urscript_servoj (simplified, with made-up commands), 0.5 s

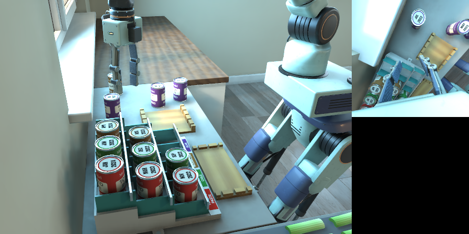R joints -20 39 -34 85 23 61 27, 590 -32 968, 2 -2 -100, -71 -70 0, 60. Torso joints 342. Base. Camera 635 792 1299, -20 -85 -48, -97 23 0
servoj([-0.3498, 0.6833, -0.6004, 1.4860, 0.4014, 1.0722, 0.4628])
rq_move(145)
set_torso([0.342])
set_base([0.000, 0.000, 0.0000])

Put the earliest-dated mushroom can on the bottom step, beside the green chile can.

servoj([-0.1242, 0.7897, -0.6602, 1.3472, 0.4504, 1.1110, 0.5561])
set_base([0.000, 0.000, -0.0001])
